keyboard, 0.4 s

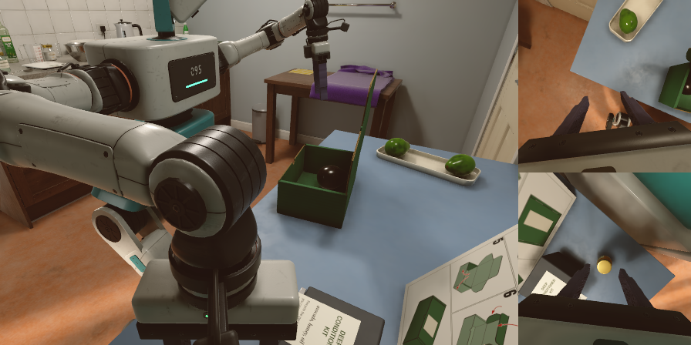R -31 359 174, 0 100 0, -100 0 0, 69. L 214 250 1034, 17 99 2, 2 1 -100, 76. Base. Camera 438, 0 48 88, 100 -1 0

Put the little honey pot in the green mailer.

R> f35 s1 x5
